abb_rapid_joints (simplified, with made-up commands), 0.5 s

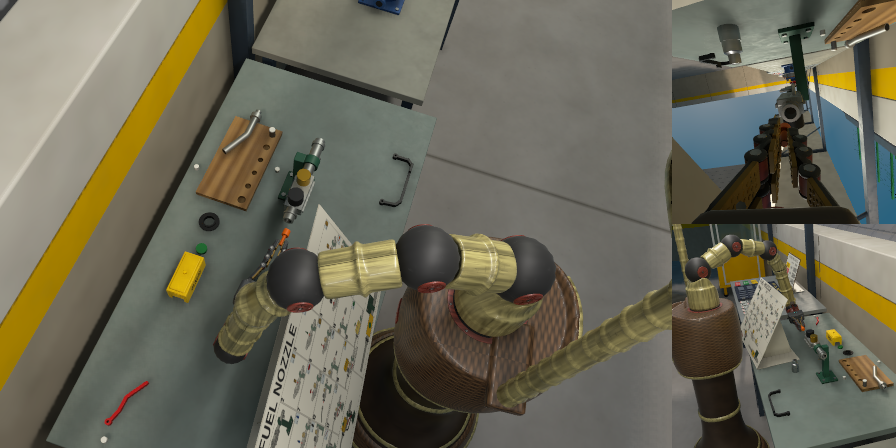R joints -20 67 28 72 -63 94 -5, 534 -80 180, -13 -99 -4, 98 -13 13, 7. Torso joints 424. Base. Camera 374 526 1556, 2 -46 -89, -97 -23 9
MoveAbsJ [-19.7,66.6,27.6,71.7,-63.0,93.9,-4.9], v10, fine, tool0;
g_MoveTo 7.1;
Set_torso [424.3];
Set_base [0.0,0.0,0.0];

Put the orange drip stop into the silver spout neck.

MoveAbsJ [-19.4,70.5,27.5,70.2,-67.0,94.9,-9.6], v50, fine, tool0;
g_MoveTo 0.0;
Set_base [0.0,0.2,0.0];
